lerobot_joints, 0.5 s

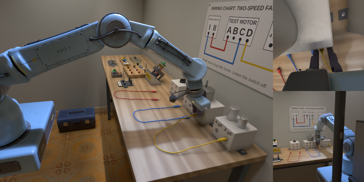R joints -5 64 -11 58 -1 52 -21, 784 1 58, 25 0 -97, 0 -100 0, 21. Torso joints 523. Camera 365 -526 439, 25 87 -43, 97 -26 3
{"j1.pos": -4.6, "j2.pos": 63.8, "j3.pos": -10.6, "j4.pos": 58.1, "j5.pos": -0.5, "j6.pos": 52.1, "j7.pos": -20.6, "grip.pos": 30, "t1.pos": 522.6}

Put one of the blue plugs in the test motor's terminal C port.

{"j1.pos": -9.2, "j2.pos": 57.4, "j3.pos": -11.7, "j4.pos": 69.7, "j5.pos": 1.3, "j6.pos": 46.1, "j7.pos": -15.0, "grip.pos": 30, "t1.pos": 522.6}
